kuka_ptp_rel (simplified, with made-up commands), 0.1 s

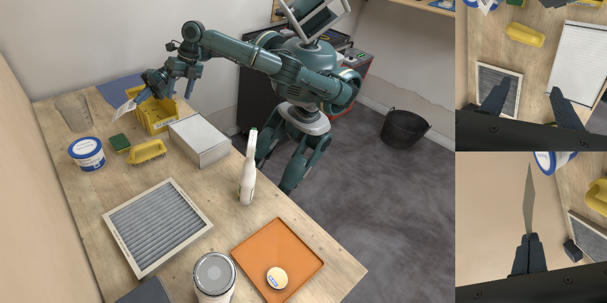R joints 84 40 -75 83 -134 29 143, 715 -146 236, 89 40 -23, -31 15 -94, 0. L joints 117 -8 -97 37 -80 91 -42, 602 -30 288, 35 2 -94, -93 -6 -35, 60. Torso joints 382. Base. Camera 891 697 772, -41 -59 -70, -84 54 3

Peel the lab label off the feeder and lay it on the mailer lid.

R: PTP_REL {A1 -0.09, A2 0.30, A3 0.10, A4 0.23, A5 0.04, A6 -0.21, A7 0.02}
R: GRIP(0.3)
L: PTP_REL {A1 0.10, A2 -0.24, A3 -0.01, A4 -0.07, A5 -0.01, A6 0.09, A7 0.13}
SET_base({forward 0.7, left 0.6, turn_left 0.08})
